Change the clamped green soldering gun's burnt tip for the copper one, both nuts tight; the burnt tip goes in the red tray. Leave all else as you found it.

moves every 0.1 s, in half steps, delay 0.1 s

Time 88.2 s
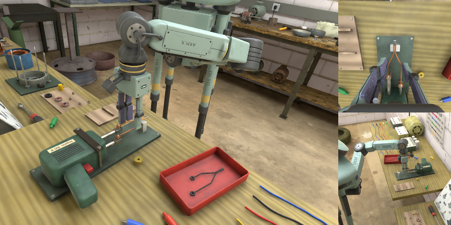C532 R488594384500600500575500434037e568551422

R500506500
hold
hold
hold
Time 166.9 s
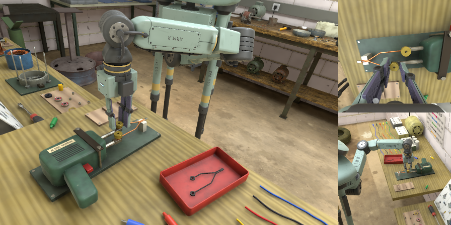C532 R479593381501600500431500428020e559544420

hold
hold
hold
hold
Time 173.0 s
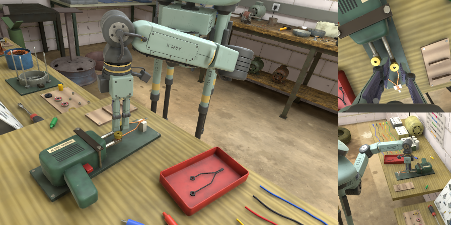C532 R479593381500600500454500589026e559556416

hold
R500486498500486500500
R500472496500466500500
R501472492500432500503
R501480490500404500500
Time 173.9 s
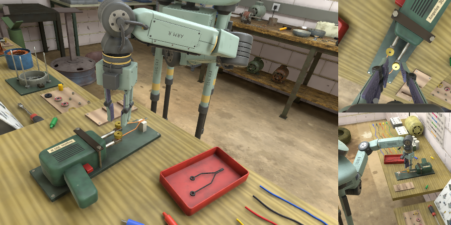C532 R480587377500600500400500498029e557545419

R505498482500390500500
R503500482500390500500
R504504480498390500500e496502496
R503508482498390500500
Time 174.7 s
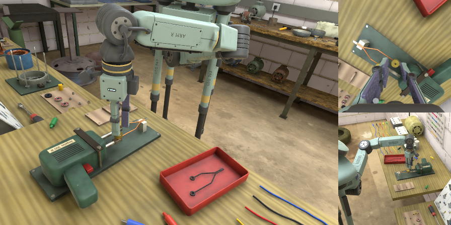C532 R481590370500600500512500401029e555542419

R500518500500394500500e506512498
R500518500500404500500
R500510500500440500500
hold
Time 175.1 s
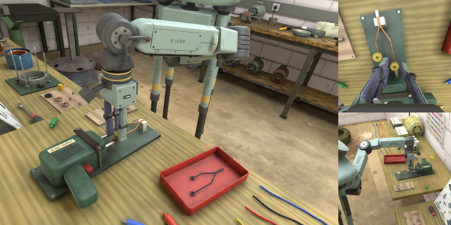C532 R481593370500600500570500429029e555542419

hold
R500500500498500500500
hold
R500500500500500500500
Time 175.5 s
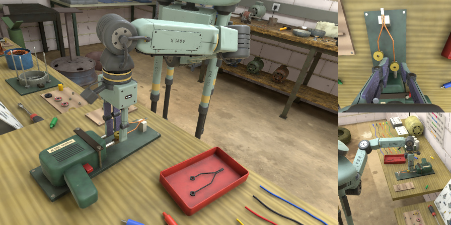C532 R481593370500600499571500430029e556542420

R500500500500500500480
hold
hold
hold
hold
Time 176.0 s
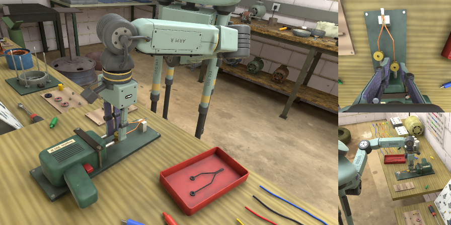C532 R481593369500600499571500430020e556542420

hold
hold
hold
R500500500502506500500
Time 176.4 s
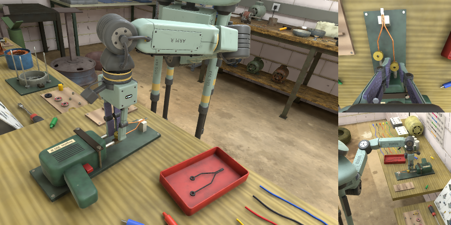C532 R481593369500600499571500430019e556542420

R500500500502532500500
R498500500500562500500
R498500500500592500500
R498500500500610500500
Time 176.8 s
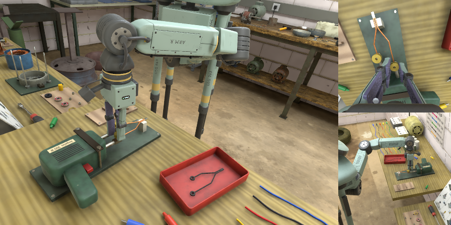C532 R481593369500600500545500411019e556545418

R500500500500618500500
R500500500500622502500
R500500500500620500500
R498500500500620500500
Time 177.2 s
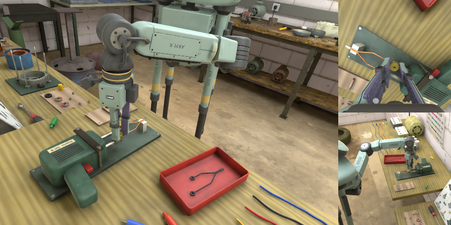C532 R481593370500600500461500408020e556551416

R500500498500620500500
R498500500500620500500e500504498
R498502500500620500500e500492502
R500500500500622500500
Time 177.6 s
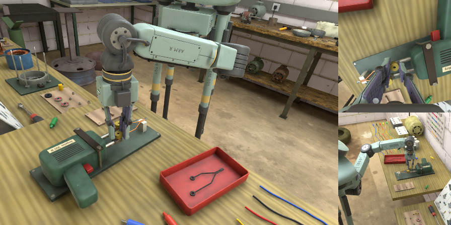C532 R481593370500600500404500472020e556553415

R500500498500622500500
R500500500500618500500
R498500500500602500500
R498500498500582500500
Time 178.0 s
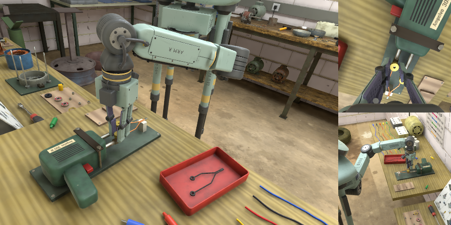C532 R481593370500600500417500556020e555556414

R498500500500546500500
hold
hold
R498500500500504502510
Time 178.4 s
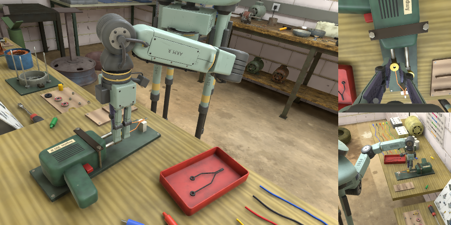C532 R481593370501600500435500576019e555557414

R498500500500504502507
hold
R500502500500500500500
hold
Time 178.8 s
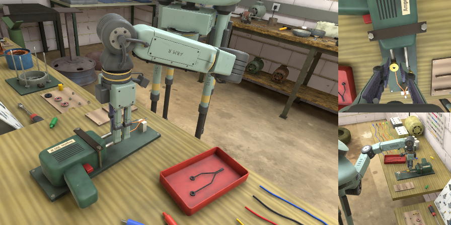C532 R480593370500600500437500577026e555557414

hold
hold
R500484500
R500466500500498500534
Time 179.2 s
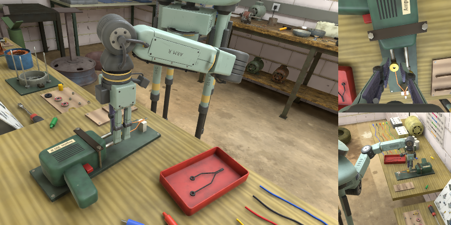C532 R481592370500600500437500577026e555557414

R504448504500494500500
R509442509500492500500
R513446515500490500500
R517454519500490498500
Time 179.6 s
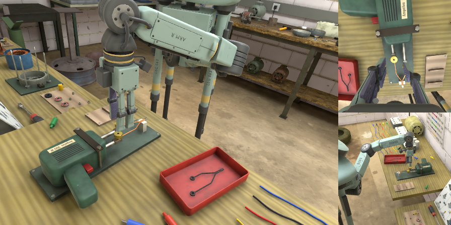C532 R482580372500600500432500573051e555551416

R513464517500494500500
R511472511500496500500
R506486506
R502496502500498500500
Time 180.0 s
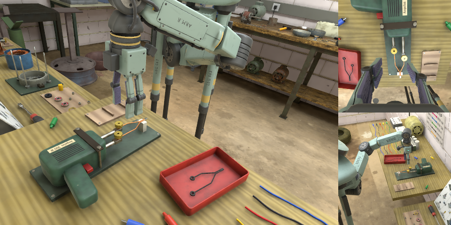C532 R485574374500600500430500571060e557547417

hold
hold
hold
hold
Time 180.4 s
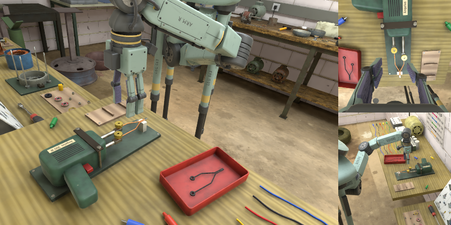C532 R485574374500600500429500571060e557547418

hold
hold
hold
hold
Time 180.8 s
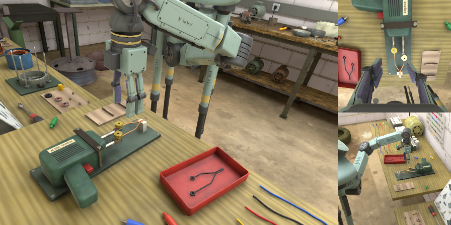C532 R485574374500600500429500571060e557547418

done
